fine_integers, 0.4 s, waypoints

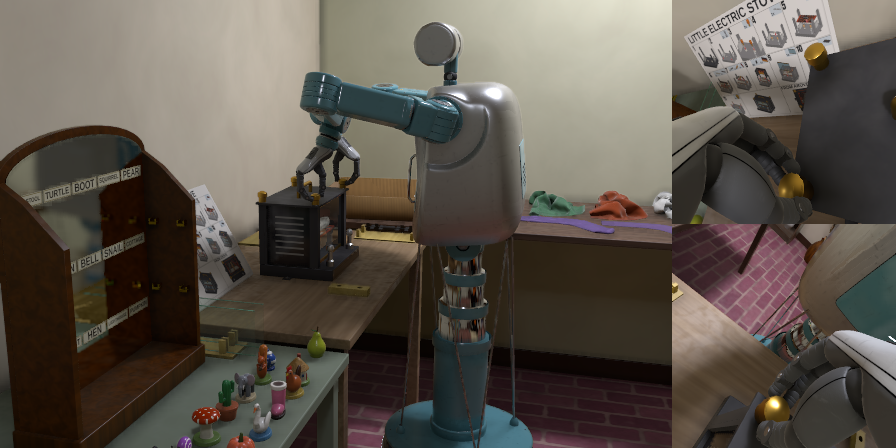R 411 -140 251, 21 -2 -98, -97 9 -21, 22, tips 15 28 124, 23 65 125, 6 65 125. L 414 143 251, -15 -15 -98, -69 -69 21, 21, tips 16 -27 124, 23 -63 125, 6 -64 125. Base. Camera -249 2172 644, 28 -94 -22, -96 -28 0
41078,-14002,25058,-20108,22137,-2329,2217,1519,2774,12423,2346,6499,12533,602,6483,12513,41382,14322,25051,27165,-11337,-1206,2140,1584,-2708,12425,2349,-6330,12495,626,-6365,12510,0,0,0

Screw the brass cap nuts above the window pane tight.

41143,-13943,25049,-8097,29629,-3152,671,1577,3950,12106,2346,5902,12334,602,5841,12317,41450,14212,25061,19435,-22818,-2436,640,1620,-4019,12109,2259,-5778,12329,622,-5869,12284,3,2,0
